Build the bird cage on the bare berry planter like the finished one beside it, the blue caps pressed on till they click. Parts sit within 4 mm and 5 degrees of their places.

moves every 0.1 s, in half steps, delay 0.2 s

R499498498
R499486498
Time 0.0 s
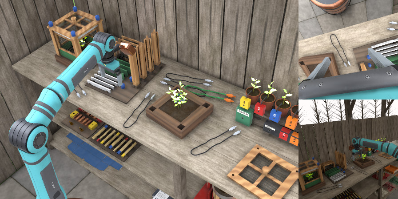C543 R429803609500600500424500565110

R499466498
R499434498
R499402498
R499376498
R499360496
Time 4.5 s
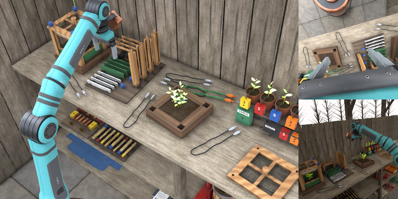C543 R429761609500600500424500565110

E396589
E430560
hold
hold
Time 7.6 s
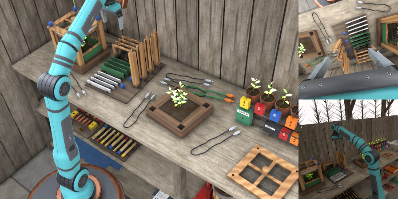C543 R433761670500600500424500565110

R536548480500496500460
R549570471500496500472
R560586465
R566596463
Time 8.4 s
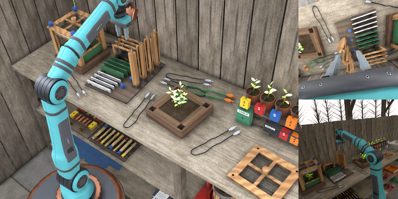C543 R447780664500600500422500563046

R517530489
R508514494
hold
hold
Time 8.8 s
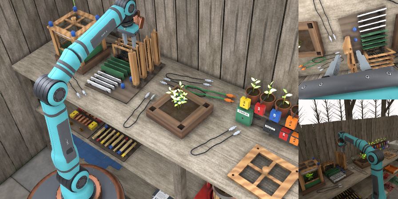C543 R453789661499600500419499558046

hold
R499518498
R499540498
R499566498
R499580498
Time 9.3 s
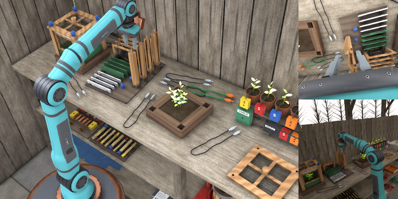C543 R453790661500600500419500558046

R499576498
R499562498
R499538498
hold
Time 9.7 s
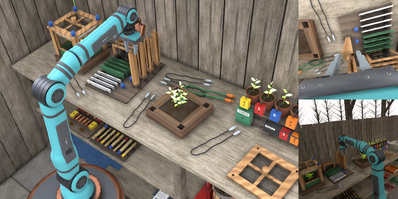C543 R453801661499600500419500558046

hold
hold
R499498498
hold
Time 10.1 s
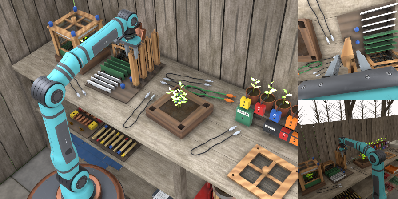C543 R453806661500600500419500558046

R499498498502500499472
hold
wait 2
R499488498
R499468498
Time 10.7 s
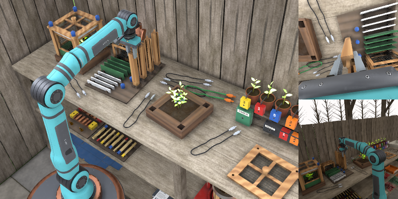C543 R453806661500600500419500558030

R499436498
R499404498
R505390479
R515394445
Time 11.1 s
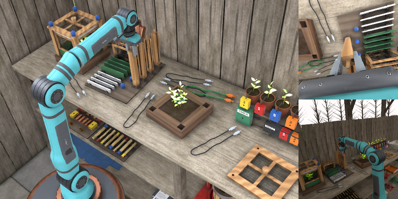C543 R453799661500600501419500558030

R527416407
R536442378
R541468365
R544484358
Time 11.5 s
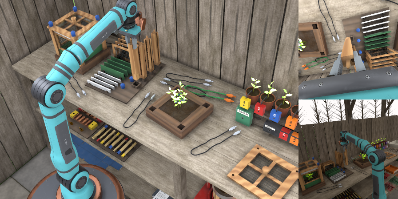C543 R457784650500600501419499558030

R545492357
R547496356
R547498356
R548502357
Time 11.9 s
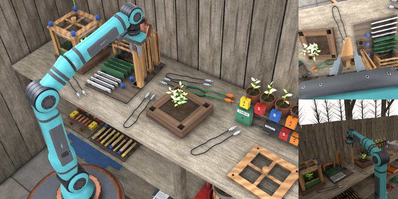C543 R464782628500600501419499558030

R550502356497502500500
R554504358
R557506360
R561508362
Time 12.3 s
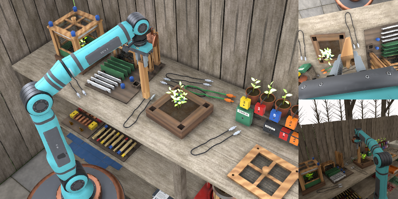C543 R472783606499600501419499559030

R570512368499502498500
R581514377499506498500
R597518389499510498500
R610520403499514498500
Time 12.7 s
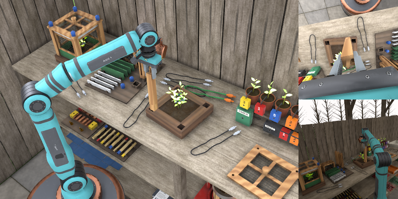C543 R481784587500600501419499559030

R618524417499516498500
R619528431499518498500
R604528444499516498500
R579530460497514500500
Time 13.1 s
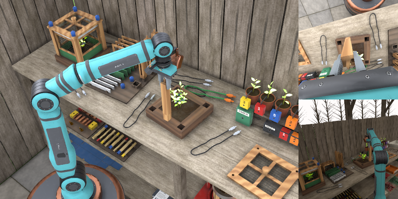C543 R501788571500600501425499566030

R548524475
R523514489500506500500
hold
hold
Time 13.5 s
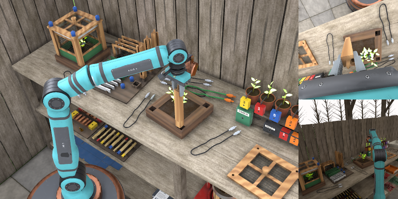C543 R511793566500600500429500570030

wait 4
R494496500
hold
hold
R496498501
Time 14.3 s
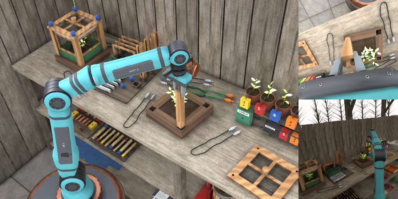C543 R512793566500600501430499571030

hold
R497502500
R497506500
R497510500
